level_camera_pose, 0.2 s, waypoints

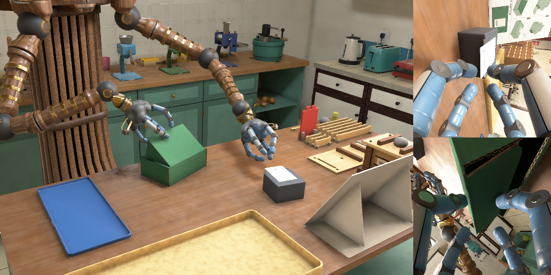R -165 646 1571, 74 65 16, -29 11 95, 66, tips 0 -43 179, 42 1 179, 0 43 179, -43 0 179. L 260 703 1502, 32 37 -87, 75 -66 -1, 30, tips 0 25 179, 25 0 179, 0 -24 179, -25 0 179. Base. Camera 807, 1 39 92, 100 -2 0
R459662643574565516471511595066t500500500i500500500m500500500r500500500 L565676625532537413575434499030t500500500i500500500m500500500r500500500 B500500500

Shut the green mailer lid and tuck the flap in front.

R459662643574565516471510595064t500502499i497497499m500501500 L566677626532537413575434500030i501500500m500499500r499500500
